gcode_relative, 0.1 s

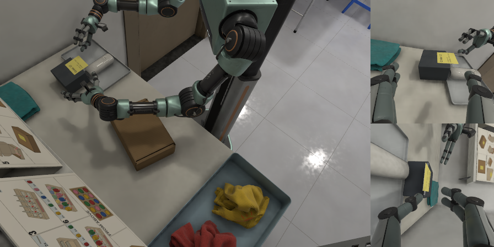R 634 -172 133, 45 84 -31, 14 27 95, 36, tips 0 -27 145, 12 26 147, -12 26 147. L 633 54 129, 51 -79 -34, -80 -58 15, 126, tips 0 75 146, 12 -74 147, -12 -74 147. Base. Camera 432 818 1080, -19 -48 -86, -98 17 12

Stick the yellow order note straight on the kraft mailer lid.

T1 G91 G1 X-0.2 Y6.1 Z0.8 A-0.1 B-0.1 C0.3 S36.0
M100 (base) 0.1 -2.5 -0.4
